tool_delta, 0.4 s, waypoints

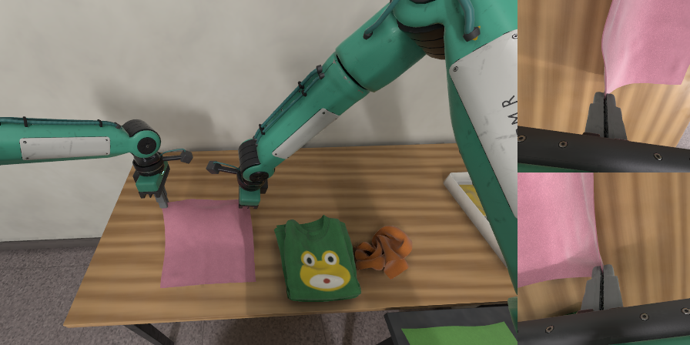R -40 554 426, -17 96 23, -3 -24 97, 2. L -265 556 418, 1 99 -12, 5 -12 -99, 2. Base. Head -3 46. Camera 1433, 0 72 69, 100 0 0

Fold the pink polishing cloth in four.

R498502503502491499499 L500496501503500500501 B500500500 E500500
